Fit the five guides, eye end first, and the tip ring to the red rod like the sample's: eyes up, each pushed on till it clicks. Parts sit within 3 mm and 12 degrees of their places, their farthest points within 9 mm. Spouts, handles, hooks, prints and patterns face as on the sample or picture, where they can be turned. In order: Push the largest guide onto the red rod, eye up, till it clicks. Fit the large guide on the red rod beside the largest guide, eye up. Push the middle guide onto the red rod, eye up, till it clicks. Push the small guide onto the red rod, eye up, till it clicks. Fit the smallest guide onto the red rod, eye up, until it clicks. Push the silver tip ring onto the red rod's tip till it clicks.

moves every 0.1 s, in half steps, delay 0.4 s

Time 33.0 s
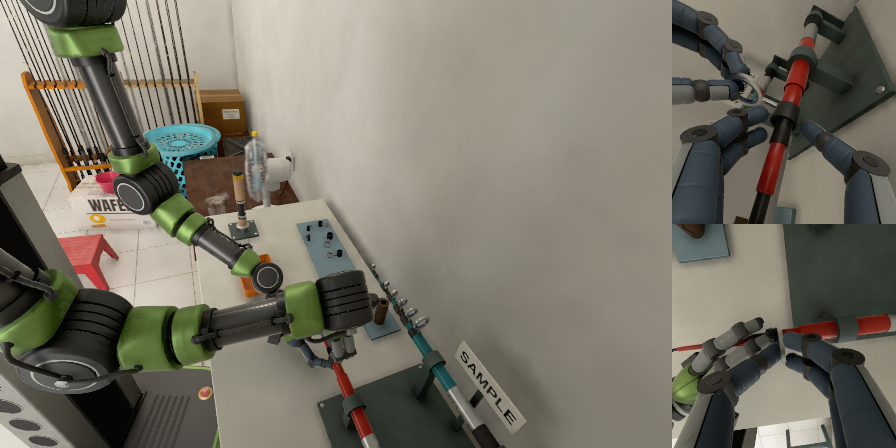C537 R513648343517599500536493407000t500490645i512507646m488507646e425600312 L512665350579496439483595472031t500525645i512477647m488477647e400607413

L498498499501502498500
L499498497502502496500m500505500
L499498497503502495500t500496500i500505500m500505500
L499500497t500499500i500502499m500501499
Lt500497499i500504498m500503499
Lt500494497i500507497m500505498
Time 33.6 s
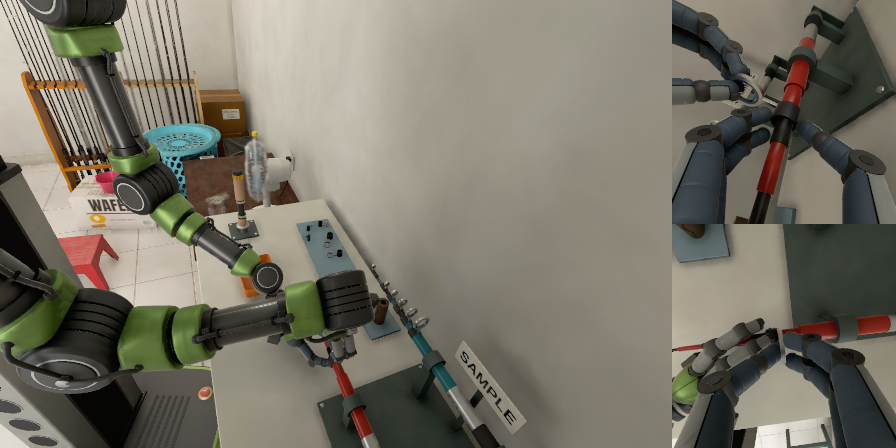C537 R514648343517599500536493407000t500490645i512507646m488507646e425600312 L512664350579496439484595472023t500521645i512481647m488480647e400607413

Lt500491497i500510497m500507498
L496498498t500492497
Li500511497
Lt500493498i500512496m500502499
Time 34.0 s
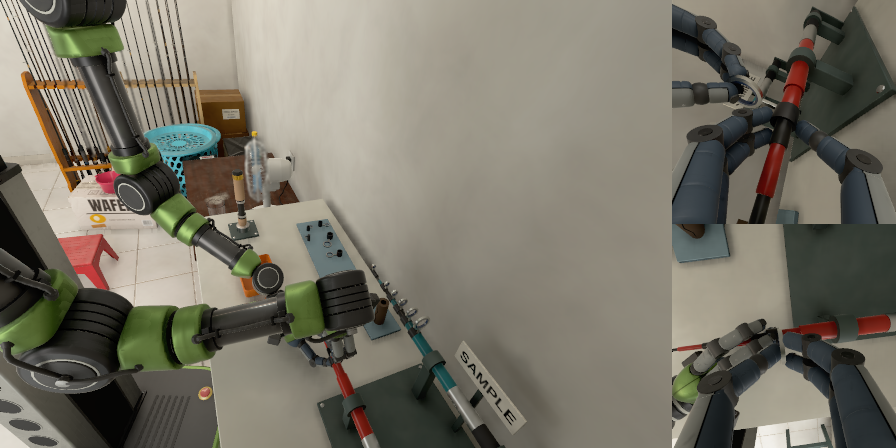C537 R514648343517599500536493407000t500490645i512507646m488507646e425600312 L513665349579495439485595474019t500519645i512481647m488484646e401607413

hold
hold
Lm500501500
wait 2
Rt500504499i500497499m500497499 Lt500487495i500517494m500505498
